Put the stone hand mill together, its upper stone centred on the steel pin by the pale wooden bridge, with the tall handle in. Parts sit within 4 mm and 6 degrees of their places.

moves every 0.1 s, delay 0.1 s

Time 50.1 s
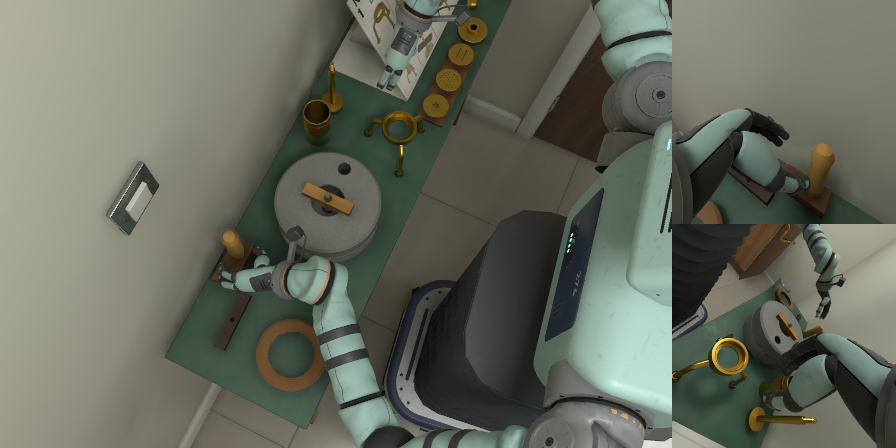C573 R534792412488599506454500411032t513517605i518562606m503561605e598695427 L464802323465571561587500550051t512493605i518429606m504429606e529769240

R501498498
hold
L501498498
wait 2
L501499499
L500501500t500495500i500503500m500505500
L498504503
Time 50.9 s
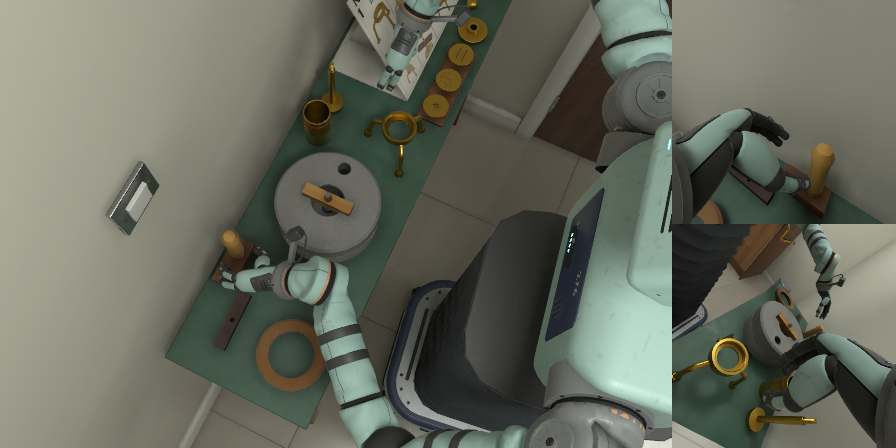C573 R534791411488599506454500411032t513517605i518562606m503561605e598695427 L465802323465571561587500550051t512493605i518429606m504429606e529769239

L496508507i500503500
L493513511t500497499m500501499
L491516513t501490499i500506499m500504499
L492517514t500501500i500501500m500500499
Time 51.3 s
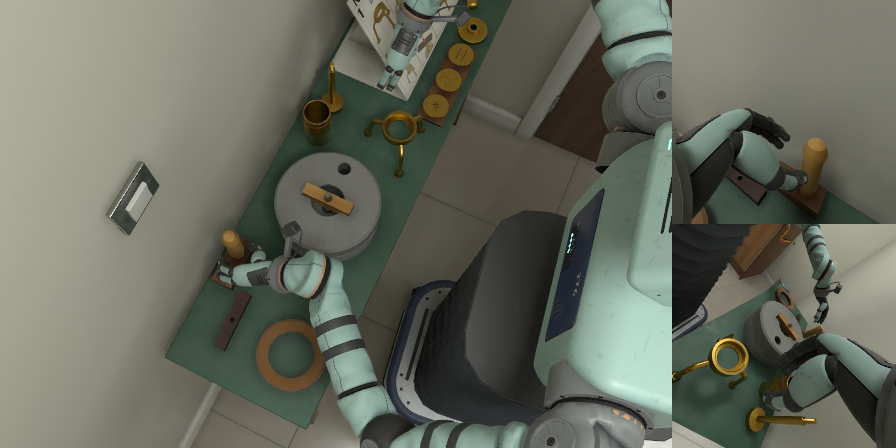C573 R534791411488599506454500411032t513517605i518562606m503561605e598695427 L461809328465571561587500550039t513486604i518433606m504434605e529768246

L493515513t500503500m500499500
L494512511
L495508508t500502500
L497505504
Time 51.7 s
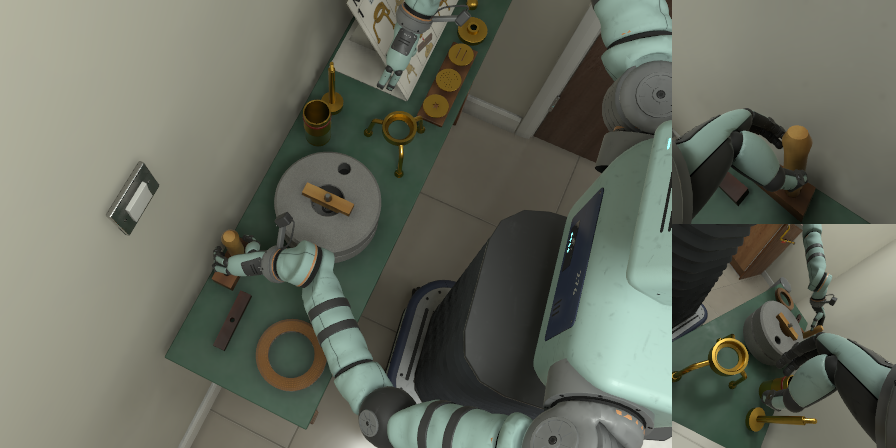C573 R534792411488599506454500411032t513517605i518562606m503561605e598695427 L458815333465571561587500550042t513488604i518433606m504433605e528767253

L499502502
hold
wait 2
Lt500495500i500506499m500505500
hold
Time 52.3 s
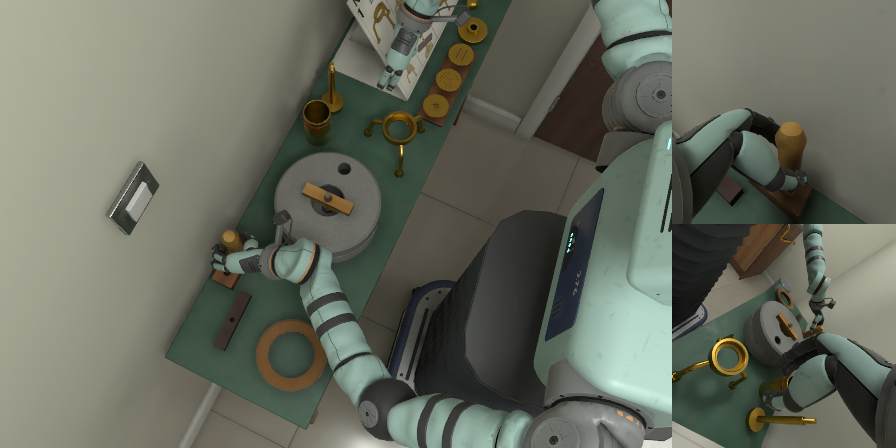C573 R534791411488599506454500411032t513517605i518562606m503561605e598695427 L458816335465571561587500550042t513488604i518433606m504433605e528766257

Lt500495500i500506500m500505500
Lt500496500i500504500m500505500
Lt500496500i500504500m500504500
Li500505500m500504500
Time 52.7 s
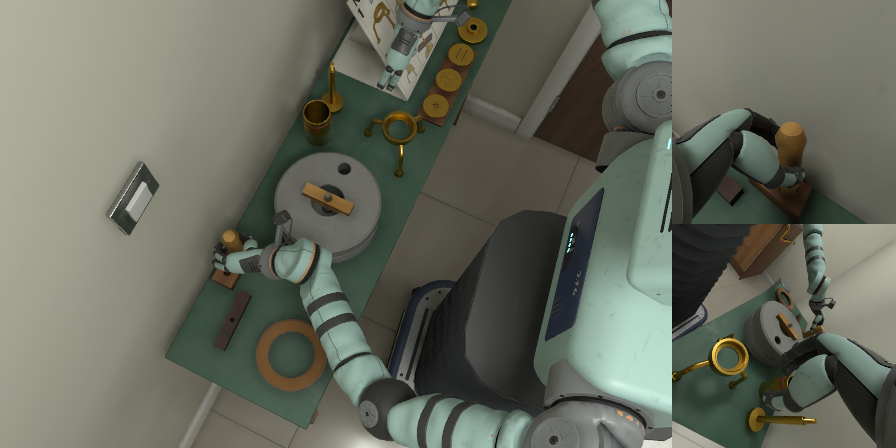C573 R534791411488599506454500411032t513517605i518562606m503561605e598695427 L458816335465571561587500550031t513483604i518440605m504439605e528766257

Lt500496500i500505500m500505500
Lt500501500i500505500m499500500
Lt500497500i500501500m500500499
Lt501491498i499504499m500501499
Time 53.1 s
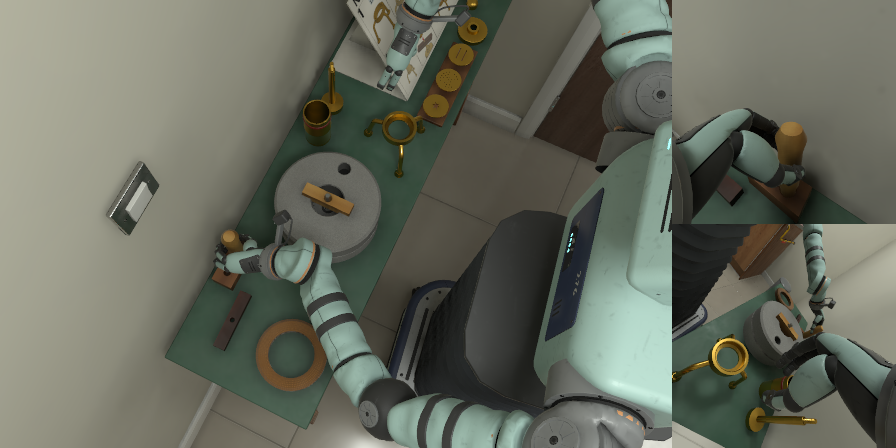C573 R534791411488599506454500411032t513517605i518562606m503561605e598695427 L458816335465571561587500550026t513482605i518445606m503442605e528766257

Lt501485497i499506498m500504499
Li499508497m500504499
L501497499t501486497i500509497m500506499
L501493499
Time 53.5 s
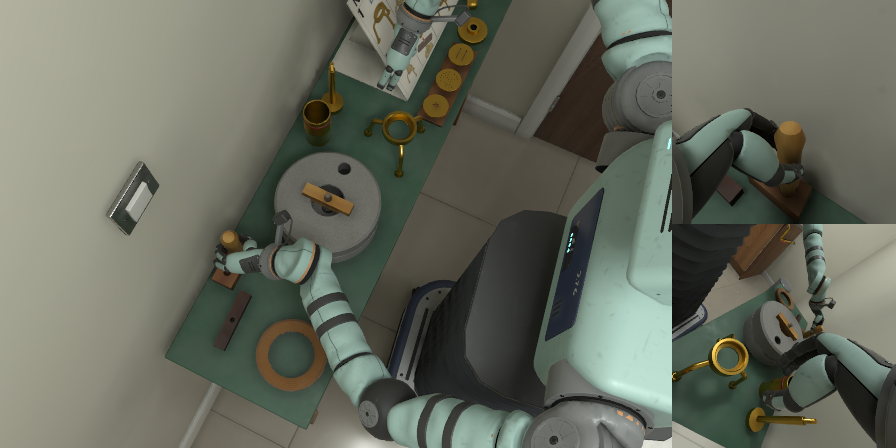C573 R534791411488599506454500411032t513517605i518562606m503561605e598695427 L458816335465571561587500550024t513480604i517444605m503442605e528766257

L501487498e495497496
L501480498
L503473501
L508467504
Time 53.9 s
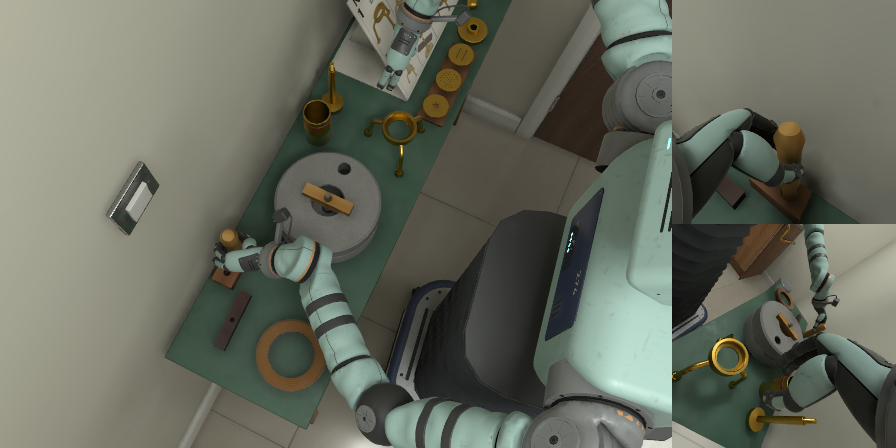C573 R534791411488599506454500411032t513517605i518562606m503561605e598695427 L458811335465571561587500550023t513480604i518445605m503443605e527765254

L515464509e499500500
L524461515501502500500e501500504
L531461520500505500500e504501507
L534464523500508500500e504500509
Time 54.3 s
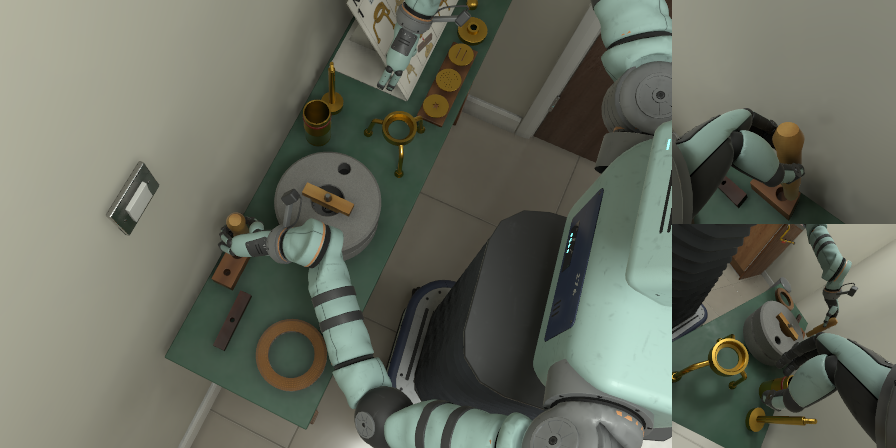C573 R534791411488599506454500411032t513517605i518562606m503561605e598695427 L466794340467571562588500548023t513480604i518445605m503443605e528766255

L537469526501511500500e503500511
L539474527500512500500e503499512
R500498498 L541479528500513500500e504499514
L542484528501513500500e505499515
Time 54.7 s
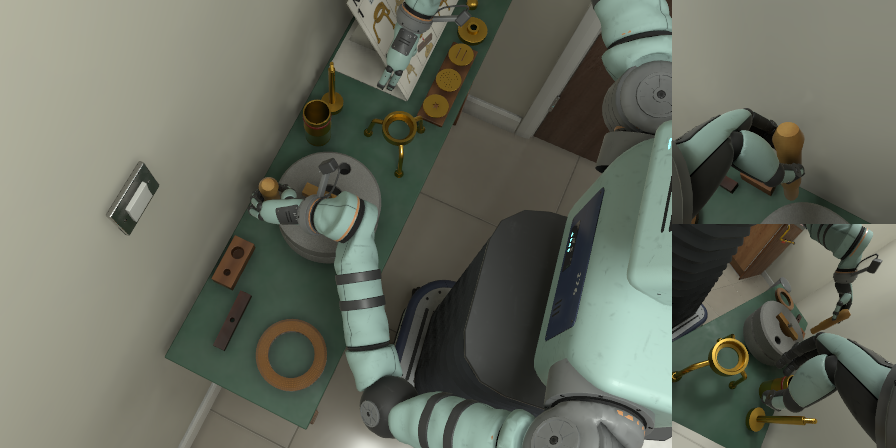C573 R534792411488599506454500411032t513517605i518562606m503561605e598695427 L480783351475571566594500535023t513480604i518445605m503443605e529766258

L544492529501513500500e506499516
L544500529500513500500e507499516
L540510527500513500500e506499514
L534520524500512500500e505500510
